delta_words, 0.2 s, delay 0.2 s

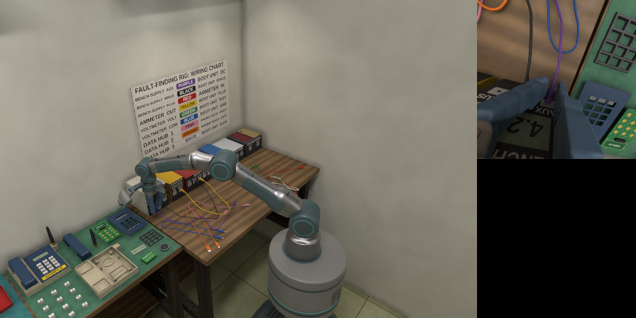R -428 1040 1277, 0 100 0, -65 0 -76, 15. Base. Camera 1087, -1 51 86, 100 1 0

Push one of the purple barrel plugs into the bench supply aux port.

R right 2 tipaway 0 close 1 B500500500
